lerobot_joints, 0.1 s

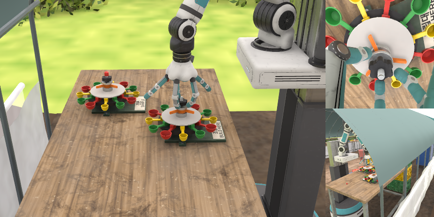R joints -27 15 134 0 31 -77, 394 168 126, 0 0 -100, -24 97 0, 49, tips 0 -32 146, 113 -37 129, 19 26 147, -19 26 147, -112 -37 130. Torso joints 725. Base. Camera 462 1385 722, 0 -89 -46, -100 1 -1
{"j1.pos": -26.6, "j2.pos": 14.9, "j3.pos": 133.6, "j4.pos": -0.2, "j5.pos": 31.4, "j6.pos": -77.2, "grip.pos": 31, "thumb_x.pos": 0.0, "thumb_y.pos": -32.4, "thumb_z.pos": 146.3, "index_x.pos": 112.7, "index_y.pos": -36.8, "index_z.pos": 129.0, "middle_x.pos": 19.1, "middle_y.pos": 25.7, "middle_z.pos": 147.1, "ring_x.pos": -18.9, "ring_y.pos": 26.5, "ring_z.pos": 147.1, "little_x.pos": -112.4, "little_y.pos": -36.6, "little_z.pos": 129.6, "t1.pos": 725.0, "forward.pos": 0.0, "left.pos": 0.0, "turn_left.pos": 0.0}

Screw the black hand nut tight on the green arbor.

{"j1.pos": -26.7, "j2.pos": 14.9, "j3.pos": 133.7, "j4.pos": -0.3, "j5.pos": 31.4, "j6.pos": -104.0, "grip.pos": 31, "thumb_x.pos": 0.0, "thumb_y.pos": -32.5, "thumb_z.pos": 146.2, "index_x.pos": 112.2, "index_y.pos": -37.0, "index_z.pos": 129.5, "middle_x.pos": 19.2, "middle_y.pos": 25.8, "middle_z.pos": 147.1, "ring_x.pos": -18.8, "ring_y.pos": 26.4, "ring_z.pos": 147.2, "little_x.pos": -112.7, "little_y.pos": -36.6, "little_z.pos": 129.4, "t1.pos": 725.0, "forward.pos": 0.0, "left.pos": -0.1, "turn_left.pos": 0.0}
